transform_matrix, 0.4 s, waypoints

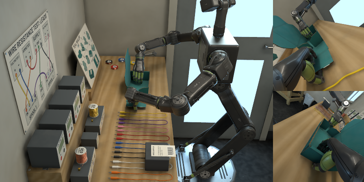R 463 -196 16, 1 4 -100, 6 100 4, 50, tips 15 14 124, 21 79 126, 4 80 125, -13 80 122, -28 82 109. L 486 111 2, -2 -18 -98, 6 98 -18, 29, tips 16 -16 107, 16 -77 107, 6 -44 74, -10 -40 66, -22 -39 60. Base. Camera 449 1630 1051, 2 -85 -53, -100 -2 0
right matrix: -0.998 0.056 0.013 0.463 0.056 0.998 0.039 -0.196 -0.010 0.040 -0.999 0.016; gripper: 0.050; thumb: 0.015 0.014 0.124; index: 0.021 0.079 0.126; middle: 0.004 0.080 0.125; ring: -0.013 0.080 0.122; little: -0.028 0.082 0.109
left matrix: -0.998 0.061 -0.017 0.486 0.063 0.981 -0.183 0.111 0.005 -0.184 -0.983 0.002; gripper: 0.029; thumb: 0.016 -0.016 0.107; index: 0.016 -0.077 0.107; middle: 0.006 -0.044 0.074; ring: -0.010 -0.040 0.066; little: -0.022 -0.039 0.060
base: 0.000 0.000 0.000

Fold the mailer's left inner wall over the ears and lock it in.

right matrix: -0.998 0.057 -0.002 0.460 0.057 0.998 -0.001 -0.201 0.002 -0.001 -1.000 0.000; gripper: 0.052; index: 0.021 0.083 0.126; middle: 0.004 0.078 0.127
left matrix: -0.998 0.062 -0.019 0.486 0.065 0.981 -0.184 0.102 0.008 -0.184 -0.983 0.001; middle: 0.006 -0.043 0.075; ring: -0.010 -0.040 0.067; little: -0.021 -0.040 0.060
